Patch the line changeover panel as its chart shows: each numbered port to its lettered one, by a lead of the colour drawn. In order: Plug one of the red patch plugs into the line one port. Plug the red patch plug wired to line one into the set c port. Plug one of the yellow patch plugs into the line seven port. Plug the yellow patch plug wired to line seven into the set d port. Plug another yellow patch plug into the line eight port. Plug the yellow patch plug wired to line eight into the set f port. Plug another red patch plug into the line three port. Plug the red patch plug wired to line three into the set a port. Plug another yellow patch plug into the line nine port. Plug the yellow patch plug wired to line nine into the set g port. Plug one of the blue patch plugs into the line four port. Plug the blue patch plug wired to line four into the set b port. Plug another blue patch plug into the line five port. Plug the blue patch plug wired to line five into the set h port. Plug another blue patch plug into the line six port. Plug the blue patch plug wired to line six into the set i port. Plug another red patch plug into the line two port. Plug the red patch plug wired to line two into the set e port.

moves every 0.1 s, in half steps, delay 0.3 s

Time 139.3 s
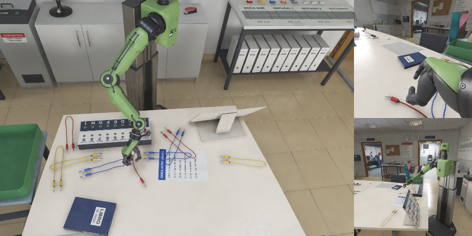C551 R468813416528585455421493439013t517527606i517567608m506544574r490540566e430740501

R501540501e499542499
R501532501e494536497
R500522500e497524497
hold
hold
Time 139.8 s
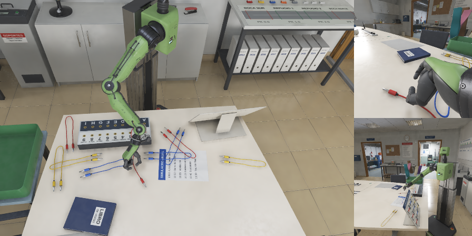C551 R468825416528585454421493439013t517527606i517567608m506544574r490540566e430752501

hold
hold
hold
R509508492503504500500
R518516481504506502500
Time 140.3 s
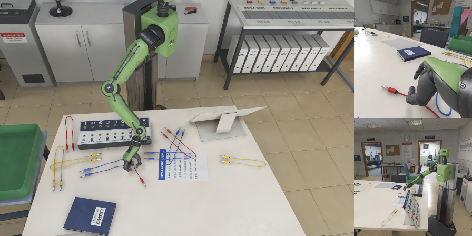C551 R468827416527584454421492439013t517527606i517567608m506544574r490540566e429755501

R526522475506506500500
R531526474507506499500
R528524477507504499500
R523518481506502497500
R519514485504502499500
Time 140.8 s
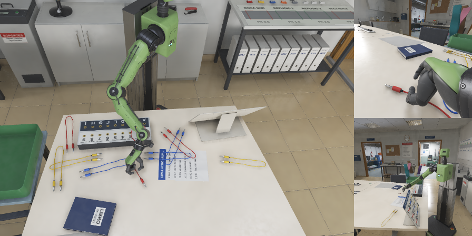C551 R473831412526586456419494442013t517527606i517567608m506544574r490540566e436761501

R515512486504500499500
R513512488504500499500
R512514489503500497500
R507514490503500497500
R504516493
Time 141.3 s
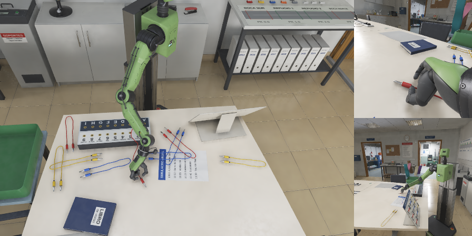C551 R478836407526588460418498443013t517527606i517567608m506544574r490540566e449768500

R504518496503498497500
R501518499
R500510500
hold
hold
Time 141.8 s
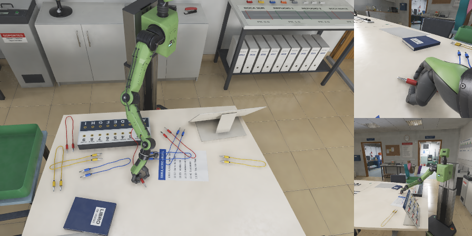C551 R480841405528588462418502442013t517527606i517567608m506544574r490540566e455769499

hold
Rt500505500i500496501
hold
Ri500496501
Ri500495500
Rt500501500
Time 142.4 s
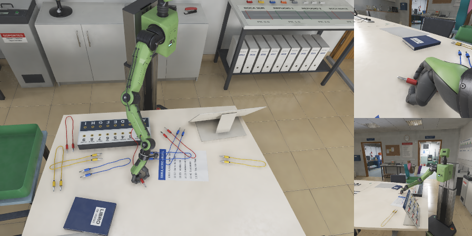C551 R480841405528588463419502442012t518528606i518566607m506544574r490540566e456769498

Rt500501500i501495500
Rt500502500i501496501
Rt500503500i500498501
R500504500t500500499i499500500
Rt500502498i500498498m500500497r500500498
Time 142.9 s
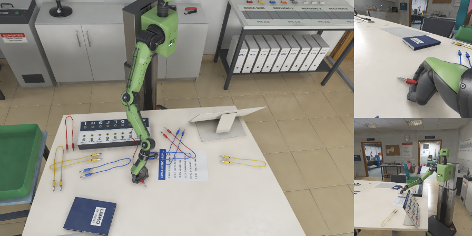C551 R480841405528588463419502442004t518533606i518560607m506544574r490540566e456769498

Rt500503498i500497498r500500497
Rt500504499i500496499m500500497
Rm500500497r500500497
Rm500500497r500500497
Rt500504499m500500497
